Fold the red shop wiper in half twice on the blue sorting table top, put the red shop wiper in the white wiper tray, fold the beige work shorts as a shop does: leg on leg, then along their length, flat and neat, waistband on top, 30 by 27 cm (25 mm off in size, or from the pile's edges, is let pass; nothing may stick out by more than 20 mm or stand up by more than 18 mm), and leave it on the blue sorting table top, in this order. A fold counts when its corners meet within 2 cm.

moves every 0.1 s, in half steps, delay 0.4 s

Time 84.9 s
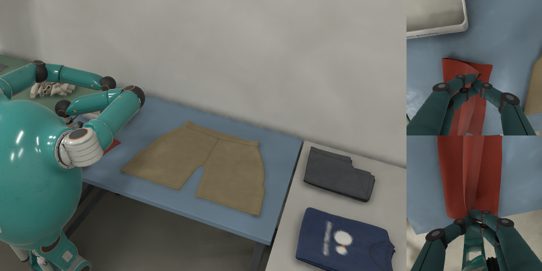C537 R385809607500600500586500449000t500489645i512501645m488499645e454725596 L419807656501600500586500450000t500507645i512494647m488502644e345741658

R507516497 L509522494
R507518497 L509522494
R505518496 L509522494
R505516496 L506518498
R504516499 L504516499
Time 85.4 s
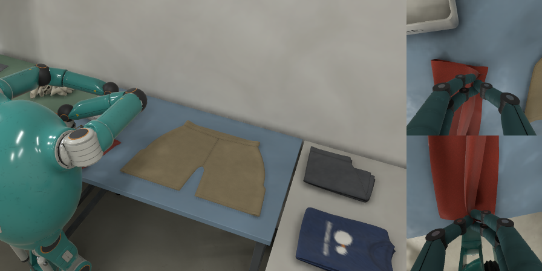C537 R387814605500600500586500449000t500489645i512501645m488499645e456727595 L423813654501600500586500450000t500507645i512494647m488502644e349744656

R502514499 L502512499
R502510499 L502510499
hold
hold
hold
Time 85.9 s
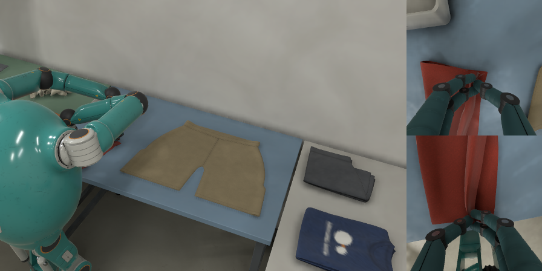C537 R389818604500600500586500449000t500489645i512501645m488499645e456730595 L424818653501600500586500450000t500507645i512494647m488502644e350747655

hold
hold
hold
hold
hold
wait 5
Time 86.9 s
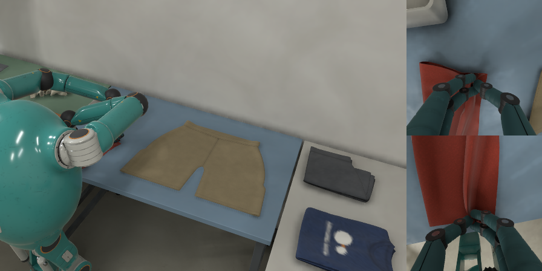C537 R389819604500600500586500449000t500489645i512501645m488499645e457731595 L425818653501600500586500450000t500507645i512494647m488502644e351747655

hold
Li500511495m500504498
Rt500505497i500499498m500501499 Lt500495497i500505497m500498500
R501500497t500494500i500513501m500515502 Lt500508500i500492499m500484502
Rt500485501i500523501m500523502 Lt500518501i500482500m500480502
Rt500483502i500524502m500525502 Lt500520501i500480500
Rt500487501i500516501 Li500485501m500483502
Rt500494500m500509500 Lt500506500i500493500m500489501
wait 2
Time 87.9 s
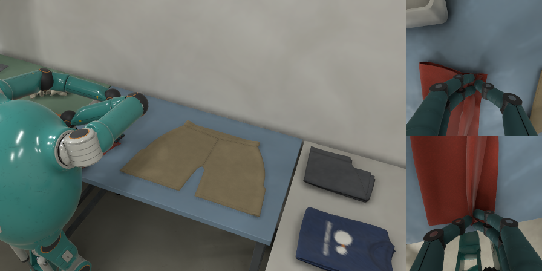C537 R389819604500600500586500449016t500481645i512515646m488513646e457731595 L425818653501600500586500450013t500517645i512485646m488488646e351747655

hold
R502500499
R506502498 L499500498498500501500
R506502498 L501500497
R504500499
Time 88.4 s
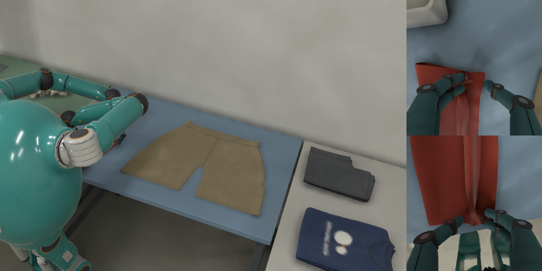C537 R389819604500600500586500449037t500473645i512526647m488526647e457731595 L425818653501600500586500450035t500527645i512475647m488475647e351747655

R503500497
R505500496
R506500498 L500498500
R504500499
R503500497500498500500
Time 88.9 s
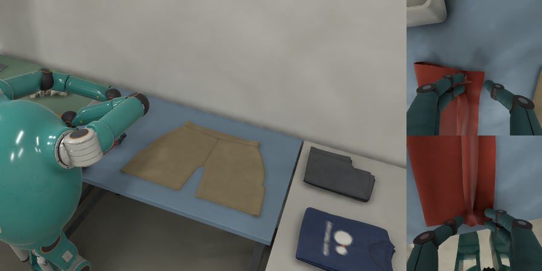C537 R390819603500600500586500449037t500473645i512526647m488526647e458731594 L425818652500600500586500450035t500527645i512475647m488475647e351747655

R503500497
L502500499501500502500
hold
hold
hold
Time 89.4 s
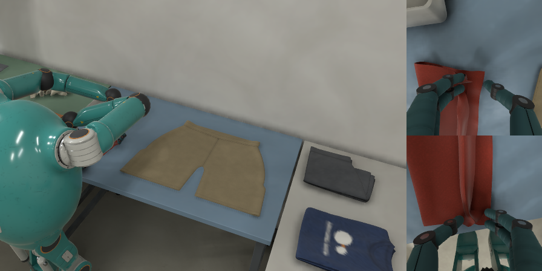C537 R391819603500600500587500450037t500473645i512526647m488526647e459731594 L425818652500600500586500450035t500527645i512475647m488475647e351747655

R500494500 L498494501
R502486499 L498488501
R503476501 L498478501
R504470500 L496472501
R507466497 L493470503499500498500
R507466497498502501500 L490470502
